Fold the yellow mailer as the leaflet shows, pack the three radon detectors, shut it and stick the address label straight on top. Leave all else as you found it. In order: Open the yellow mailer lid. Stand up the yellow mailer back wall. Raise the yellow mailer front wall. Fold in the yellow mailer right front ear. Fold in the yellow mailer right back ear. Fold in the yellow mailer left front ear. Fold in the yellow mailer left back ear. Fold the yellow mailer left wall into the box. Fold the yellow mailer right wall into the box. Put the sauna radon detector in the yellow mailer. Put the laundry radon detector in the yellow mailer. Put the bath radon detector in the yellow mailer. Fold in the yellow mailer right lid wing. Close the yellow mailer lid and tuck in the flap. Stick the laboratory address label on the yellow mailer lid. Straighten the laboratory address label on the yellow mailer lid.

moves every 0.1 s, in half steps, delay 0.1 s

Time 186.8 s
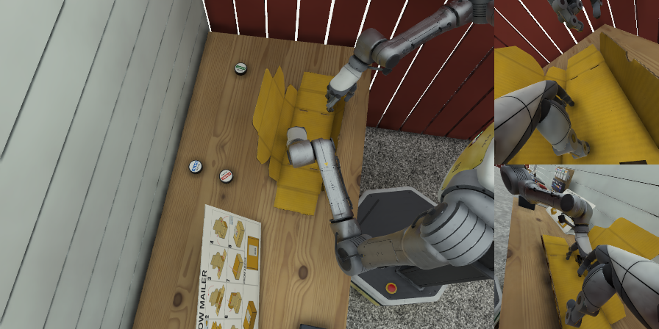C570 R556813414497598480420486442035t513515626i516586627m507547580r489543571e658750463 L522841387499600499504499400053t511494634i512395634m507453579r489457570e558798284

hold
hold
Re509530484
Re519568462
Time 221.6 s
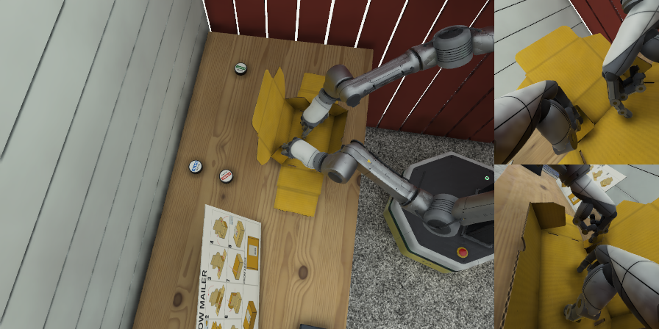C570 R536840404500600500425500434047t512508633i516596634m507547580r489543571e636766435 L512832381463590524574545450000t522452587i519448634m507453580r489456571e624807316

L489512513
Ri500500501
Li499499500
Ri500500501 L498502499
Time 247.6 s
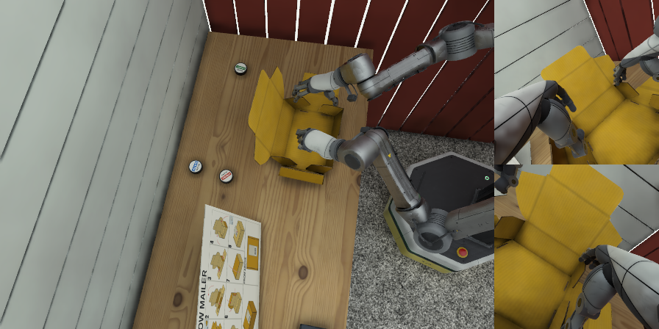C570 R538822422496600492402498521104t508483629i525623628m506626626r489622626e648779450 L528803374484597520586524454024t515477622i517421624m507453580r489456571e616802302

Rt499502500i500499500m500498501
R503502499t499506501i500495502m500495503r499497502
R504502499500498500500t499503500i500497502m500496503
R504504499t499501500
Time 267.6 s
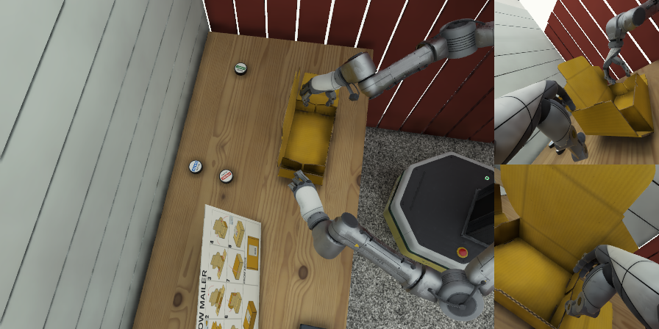C570 R539822421499600492402500517058t513515634i525590636m506588634r489591631e648778451 L520813342476580555532560427033t514483624i516415626m507453580r489457571e616781259

L503546509508500502500
L507526523504502501500
L511504539502504501500
L511494550500506500500
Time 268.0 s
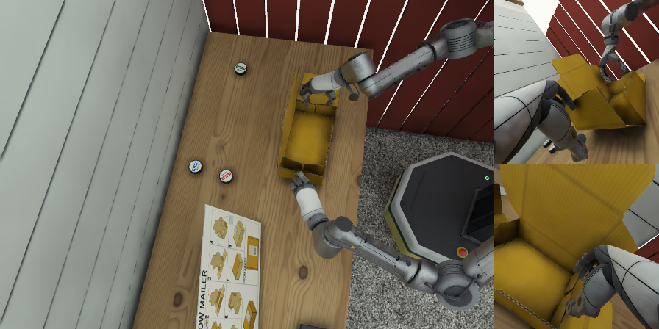C570 R539822421499600492402500517058t513515634i525590636m506588634r489591631e648778451 L521819346475577559530564429034t514484625i516415627m507453580r489457571e617786264

L511496550500506500500
L508500549500510500500e481498521
L508504549500514500500
L506508548500516500500
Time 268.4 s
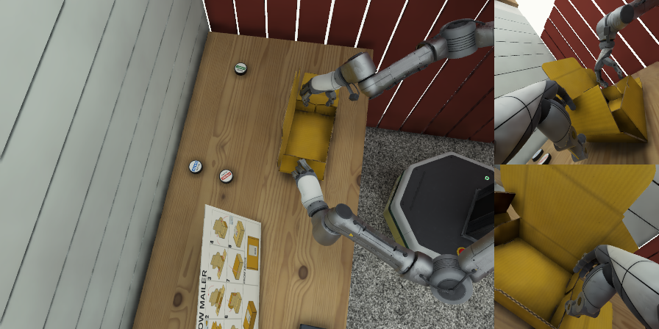C570 R539822421499600492402500517058t513515634i525590636m506588634r489591631e648778451 L523819357480577560525564427034t514484625i516415627m507453580r489457571e614786269

L505512550500518500500
L500518546498522499500
L499524542496526499500
L502522539494524494500
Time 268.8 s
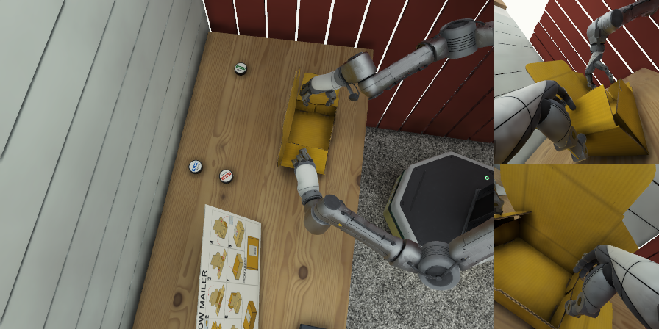C570 R539822421499600492402500517058t513515634i525590636m506588634r489591631e648778451 L523822366489578562514563424034t514484625i516414627m507453580r489457571e607787279

L505518535492518491500
L503510522
L501504509496502499500
hold
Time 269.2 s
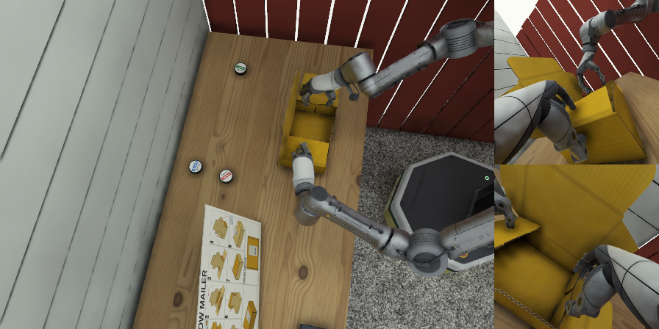C570 R539822421499600492402500517058t513515634i525590636m506588634r489591631e648778451 L524825371497580560510560420035t514484625i516414627m507453580r489457571e602785285

Li500501499
L501502503498502499500
L504504506489508503500
L508506509477514505500
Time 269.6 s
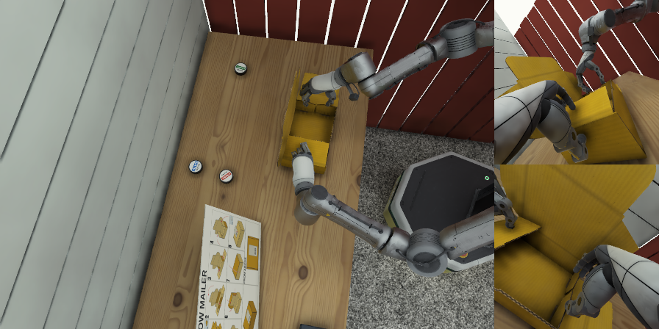C570 R539822421499600492402500517058t513515634i525590636m506588634r489591631e648778451 L525825371498582557508557418034t514484625i516414626m507453580r489457571e601784285

L506508508472518510500
L506510506471518512500i500500501
L506512508470516516500
L504512508469512517500
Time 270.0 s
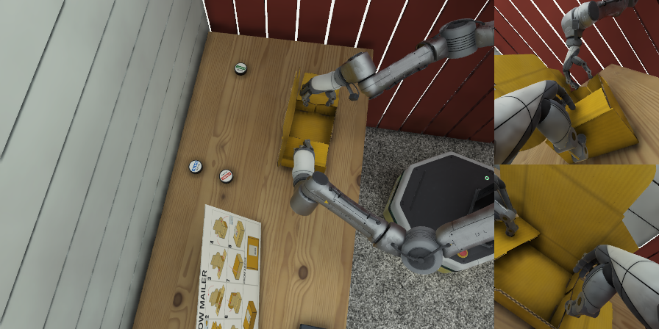C570 R539822421499600492402500517058t513515634i525590636m506588634r489591631e648778451 L526827372497592540493539408035t514484625i516414626m507453580r489457571e596779286

L504512508471510518500e484478497
L504514508472508521500i500501500
L503516505472508522500
L501516503472508522500
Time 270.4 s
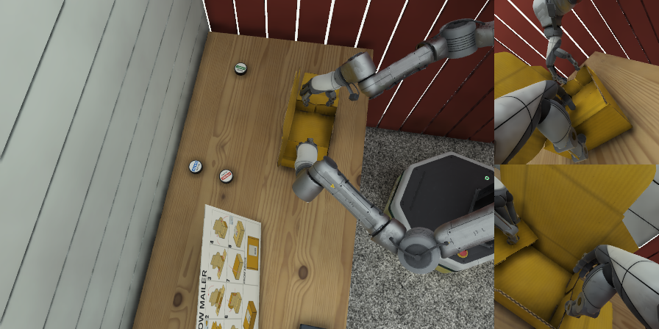C570 R539822421499600492402500517058t513514634i525590636m506588635r489591631e648778451 L526830372485597521483518403034t514484625i516414626m507453580r489457571e594775285

L501514498472508521500i501501501
L499512496472506521500
L498512493471506520500
L499510491467506517500
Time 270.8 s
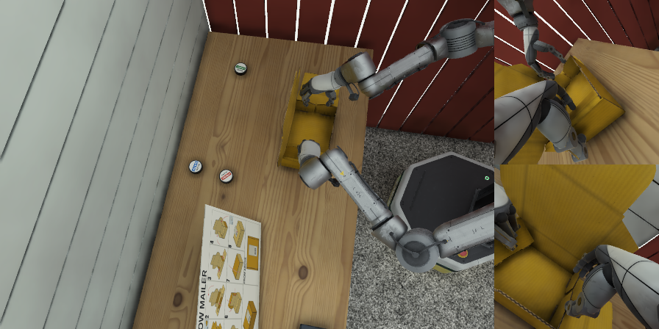C570 R539822421499600492402500517058t513514634i525590636m506588635r489591631e648778451 L525832370471596503477496403034t514484625i516414627m507453580r489457571e592773285

L497508489467504512500
L499504491470500509500
L502500501491500503500i500502499
L507496511514500496500i500503499
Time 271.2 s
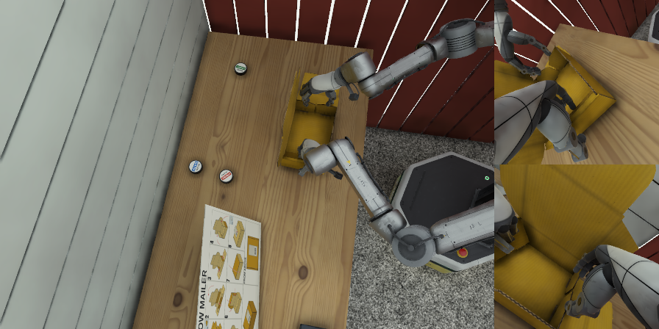C570 R539822421499600491402500517059t513514634i525590636m506588635r489591631e648778451 L525833368465593486476477406034t514484625i516413627m507452581r489457571e590771288

L507496517528500492500
L509496518530500493500t500499499i500501500
L505500510518500495500t500498500i500502500
L499502502t500495500i501505499m500501498r500500498
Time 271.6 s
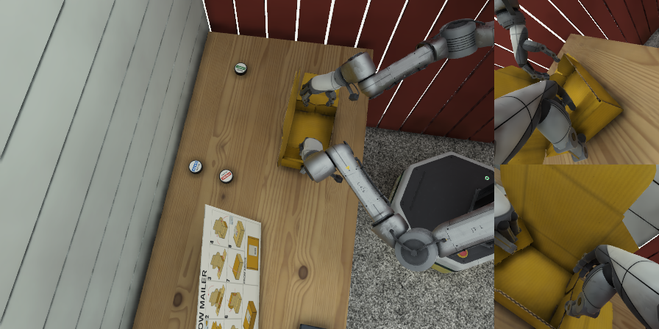C570 R539822421499600492402500517059t513514634i525590636m506588635r489591631e648778451 L526832372469595503476495403034t514484625i516415626m507452581r489457571e593774285

L497504497500500500500t500494500i501506499m500501497r500500497
L497504497t500494500i501506499m500500496
L497504495t500494499r500499498
L496502494503500499500t500495499i501504499m500500497r500499498
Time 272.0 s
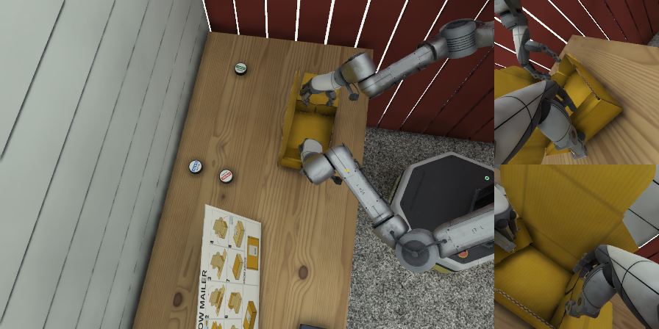C570 R539822421499600491402500517059t513514634i525590636m506588635r489591631e648778451 L526832371469595503476495403027t514479625i517420626m507453576r489456568e593774285

L496500492507500498500t500494498i501505498
L496498492509500499500t499495499i500506498m500500498r500500498
L498496493514500496500t500493496i501509496
L498494493521500494500t499498498i500504498
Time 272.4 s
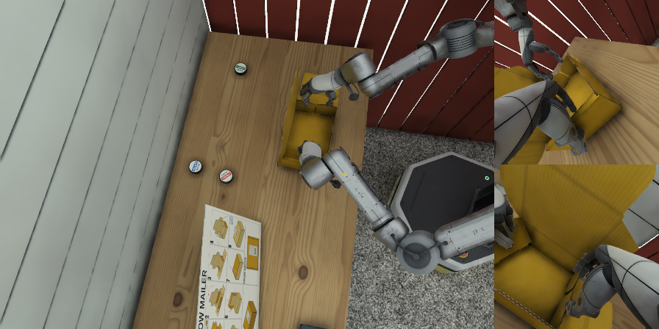C570 R539822421499600491402500517059t513514634i525590636m506588635r489591631e648778451 L525832370471595509475502403019t516474623i517424623m507453574r489456566e594774283

L497492491527500494500t500495498i501506499m500500501r500500501
L497492491532500493500t500496499
L495496490535500490500
L495500490535500490500t500497500i501505499m500500501r500500501
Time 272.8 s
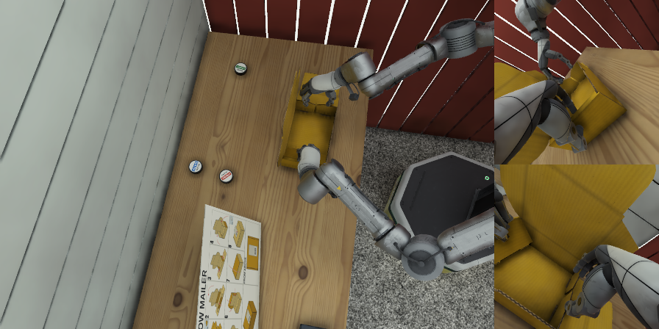C570 R539822421499600491402500517059t513514634i525590636m506588635r489591631e648778451 L524830369476592530476524406013t516470621i518428623m507453575r489456567e597777280

L495504490535500490500t500497500
L497506491534500492500t500497500
L498506493523500495500i501505499
Lt500498500
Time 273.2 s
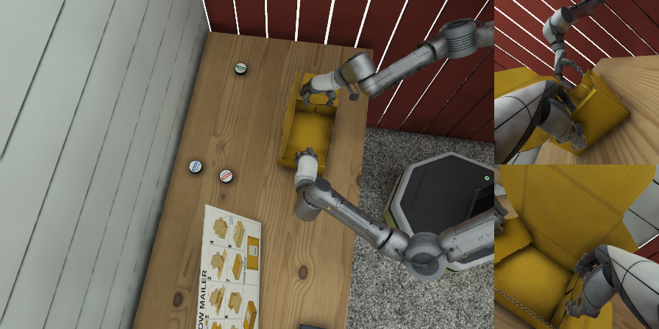C570 R539822421499600491402500517059t513514634i525590636m506588635r489591631e648778451 L524830368481584550478546414010t517467621i518429623m507453576r489456567e600781282

L500502500t500498500i501506499
Lt500497500i501507498
Lt500495499i501508497m500500499r500500499
Lt500494499i501509497
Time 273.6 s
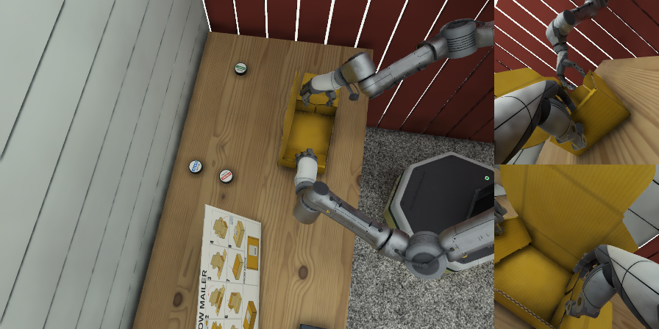C570 R539822421499600491402500517059t513514634i525590636m506588635r489591631e648778451 L524829368481584550478546414009t517467621i518430624m507453575r489456567e600781283

Lt500493499i501509497
Lt500492498i501510496m500500499r500500499
Lt501491498i502511496
Lt501490497m500500498r500500499
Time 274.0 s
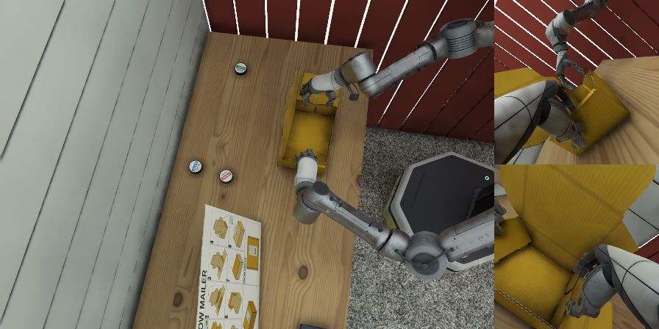C570 R539822421499600492402500517059t513514634i525590636m506588635r489591631e648778451 L524830368481585550478546414008t517466622i518431623m507453574r489456566e600781282

Lt501490497i502512495r500499499
Lt501489497i502513495r500499499
Lt501488496i502513494r500500499
Lt501487496i503514494m500499499r500500499
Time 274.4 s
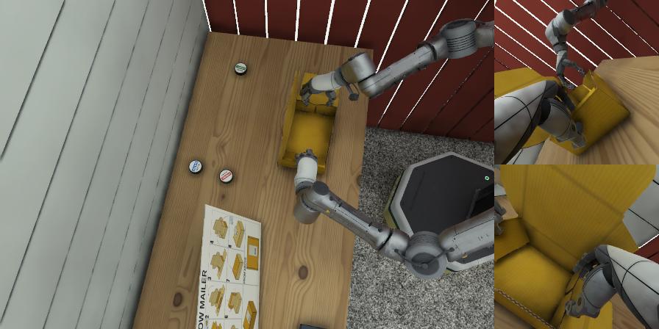C570 R539822421499600492402500517059t513514634i525590636m506588635r489591631e648778451 L524830367481585550478546414006t517465621i518432623m507453573r489455565e600781283

Lt501486496r500500499
Lt501486495i503514493m500500498
Lt501486495i502514493r500500499
Lt501485495i502516492m500500499
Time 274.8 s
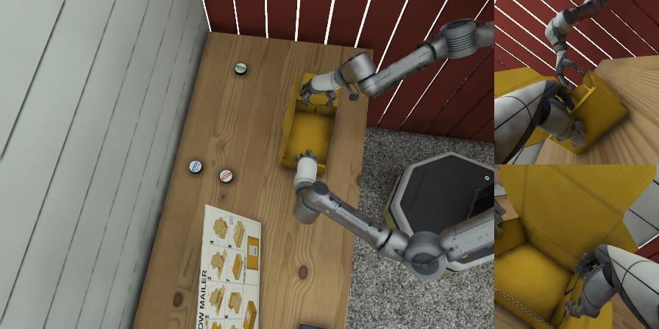C570 R539822421499600492402500517059t513514634i525590636m506588635r489591631e648778451 L524830367481585550478546414003t518463620i520435623m507452571r489455564e600781283

Lt501485495r500499498
Lt501484495i502515492m500499499
Lt501483495
Lt501483494i503516491m500500499
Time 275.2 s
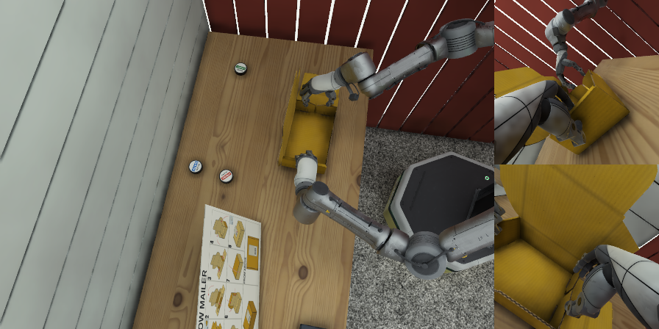C570 R539822421499600492402500517059t513514634i525590636m506588635r489591631e648778451 L524830367481585549478545414001t518462621i519437623m507452570r489454562e600781282

Lt501482494m500500499r500500499
Lt501482493i503516490m500500499
Lt501482493
Lt501482493m500500499
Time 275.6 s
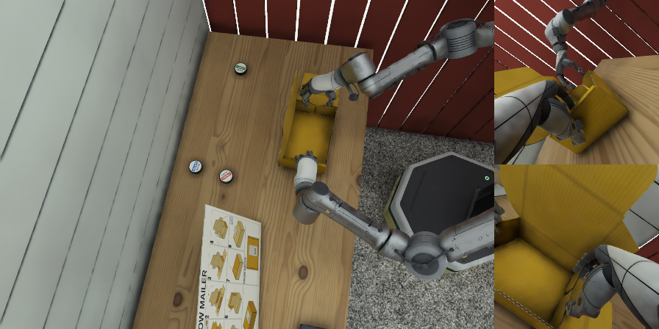C570 R539822421499600492402500517059t513514634i525590636m506588635r489591631e648778451 L524830367481585549478545414000t518461621i526438623m507452569r489454561e600781282

Lt502483493i497516490
L505506504t502483494
L503512505t502483494
L501514504
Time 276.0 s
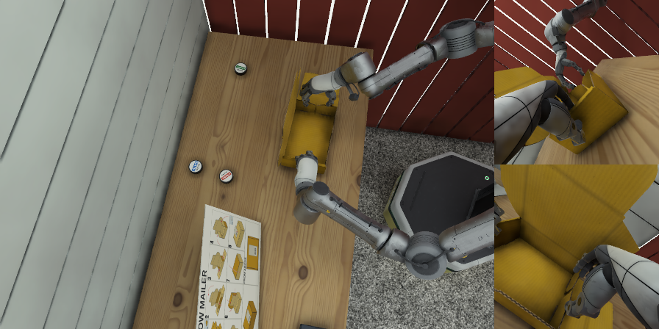C570 R539822421499600492402500517059t513514634i525590636m506588635r489591631e648778451 L524831367481585549478545414000t518461620i519437623m507452568r489454561e600782283

L503518505
L503522505501498498500
L503524505498498499500
L503526505489500501500t501484495r500499499
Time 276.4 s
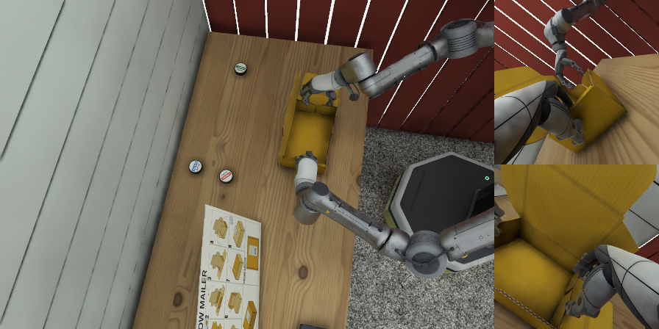C570 R539822421499600492402500517059t513515634i525590636m506589635r489591631e648778451 L524831367480585548478544413000t518460619i519437622m507452568r489454561e600782283

L504526508480500504500t501484496
L504526508471500505500t501485496
L504526508466500508500t501485497e483478493
L504530508462500509500t501485496
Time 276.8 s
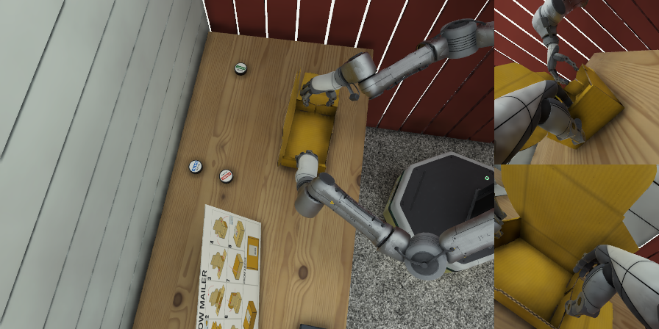C570 R540822421499600492402500517058t513515634i525590636m506589635r489591631e648778451 L524832367476592532477527407000t518459619i519437621m507452566r489453560e597777281

L504534508462500509500t501485496
L504534508473500506500t501485496
Lt501485495
Lt501484494i503515493
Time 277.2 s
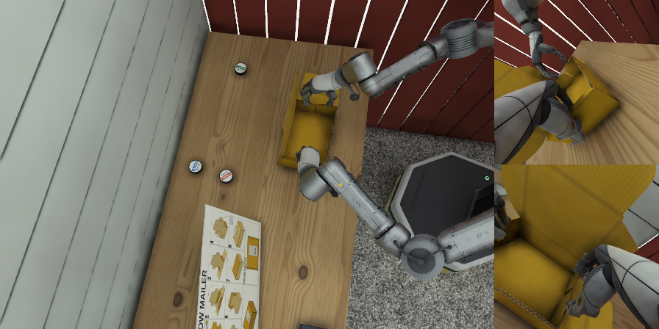C570 R540822421498600492402500517058t513515634i525590636m506589635r489591631e648778451 L524832367471594515477509403000t518460620i519439620m507451565r489453560e595774281

Lt501484494
Lt501484494
L502532501t501484494
R503520503 L502532501497502497500t501485495i503513494m500500503
R506498506 L502528501494502498500t500489497i501509497
R512470510 L504524501494502500500t500493499i499506499
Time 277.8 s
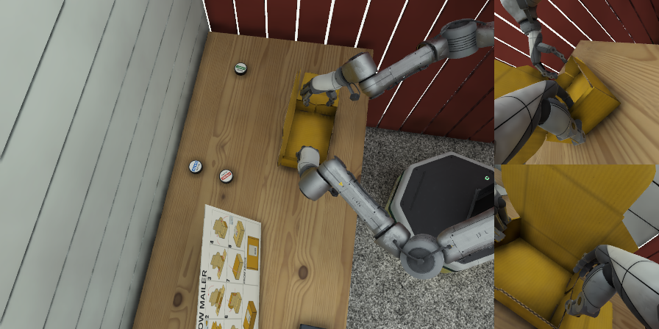C570 R540822422499600492402500518059t513515634i525590636m506590635r489591631e649779452 L524832367471595514476508403000t518460620i522440621m507451564r489453560e594774281

R515450511i500499500r500499500 L504518501492500499500t500495499i498504499
R519446512t500498500i500501500r499500500 L502512501492500499500t500496500i500502500
R514466509 L502510501t500497500i500501500
Ri500501500r500501500 Lt500498500
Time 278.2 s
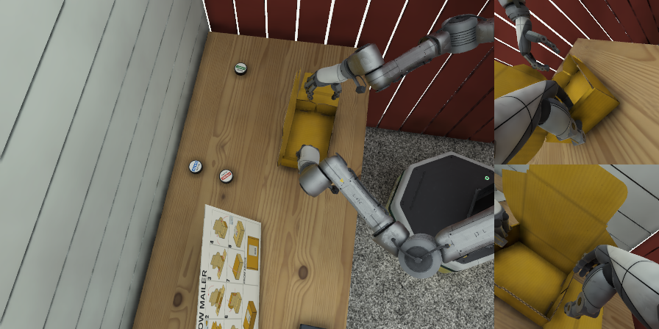C570 R543813424498600492402499518063t512511634i525591636m506590635r488591631e651778457 L524832367471595510476503403000t518461621i519439621m507451566r489453560e594773281

Li500500501
R500500500 Lt500499500r500501501
Lt500497500i500502500m500500503
Lr500501502
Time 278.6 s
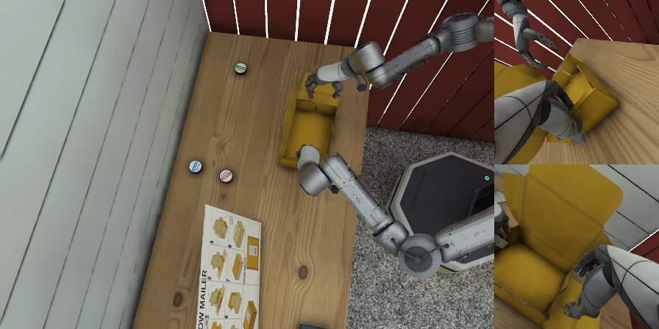C570 R543812424498600492402499518063t512511634i525591636m506590635r489591631e650778457 L524832367471595510476503403000t518461621i519439622m507451566r489454561e594773281

Lt500497500m500501504
hold
Lm500501504r500500501
Lm500500504
